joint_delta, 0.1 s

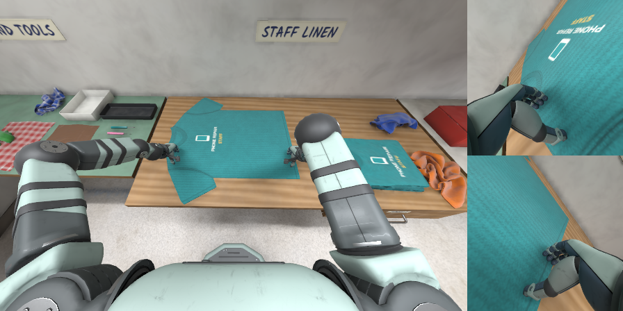R joints 100 -9 -32 86 -26 23 13, 577 -289 813, 1 0 -100, 100 -3 1, 61, tips 12 2 105, 18 76 105, 3 75 105, -10 75 102. L joints 97 41 39 82 16 15 -49, 591 303 814, 1 0 -100, -100 2 -1, 62, tips 13 -2 104, 18 -76 105, 3 -77 105, -10 -77 102. Torso joints 769. Base. Head 0 55. Camera 126 2 1491, 57 0 -82, 0 -100 0

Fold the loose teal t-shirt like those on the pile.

R492504501493500498500482t500506500i500497501m500497500r500495500 L497498500497499500500500t500500500i500500500m500500500r500499500
